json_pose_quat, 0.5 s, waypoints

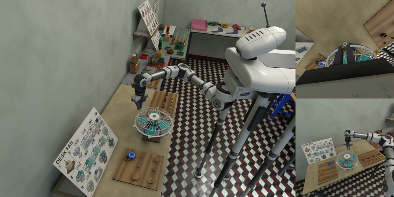R 769 -61 173, 1 -2 -100, -67 -74 1, 12. Base. Camera 732 970 1044, -1 -79 -61, -100 -2 5
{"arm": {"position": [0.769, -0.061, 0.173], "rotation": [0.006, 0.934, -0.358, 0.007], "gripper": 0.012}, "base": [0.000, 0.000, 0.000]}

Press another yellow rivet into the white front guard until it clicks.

{"arm": {"position": [0.769, -0.062, 0.163], "rotation": [-0.002, 0.934, -0.358, 0.002], "gripper": 0.000}}
